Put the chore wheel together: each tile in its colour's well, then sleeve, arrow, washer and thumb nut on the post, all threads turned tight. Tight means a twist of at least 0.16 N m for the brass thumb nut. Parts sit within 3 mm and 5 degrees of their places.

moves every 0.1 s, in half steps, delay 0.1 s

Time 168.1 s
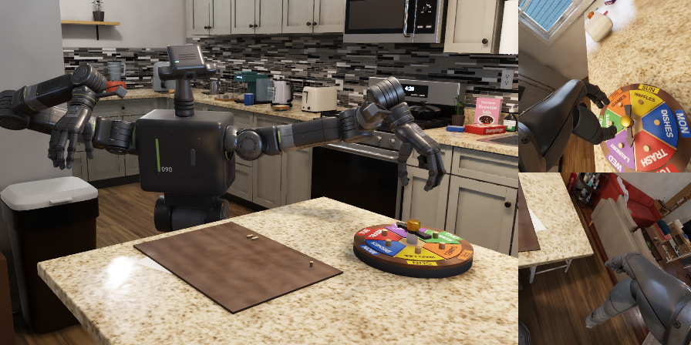C514 R386577583500600500479500402096t515488623i521606624m504606625r487607622l472604602e321552638 L595581545500600501425500566043t515482624i523425626m506425625r490460566l478461557e575560635

L497496502
Ll500500501
hold
L498498501
hold
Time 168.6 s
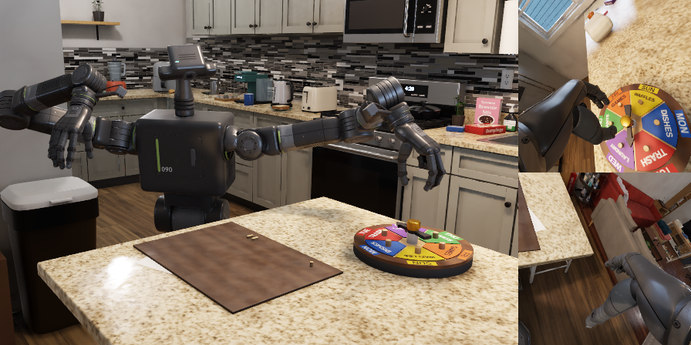C514 R386577583500600500479500402096t515488623i521606624m504606625r487607622l472604602e321552638 L595581545500600501425500567043t515482624i523425626m506425625r490460566l478461559e575560635

hold
hold
hold
hold
hold
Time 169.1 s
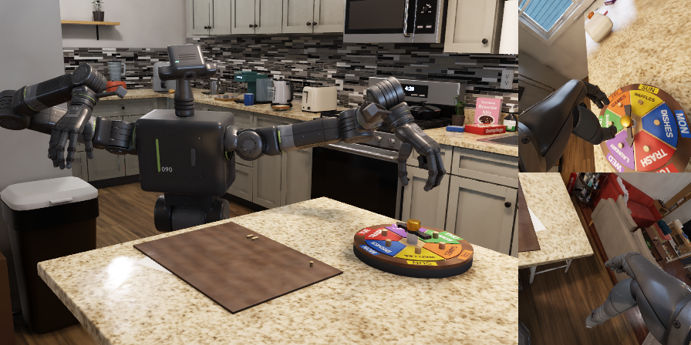C514 R386577583500600500479500402096t515488623i521606624m504606625r487607622l472604602e321552638 L595581545500600501425500567043t515482624i523425626m506425625r490460566l478461559e575560635

done
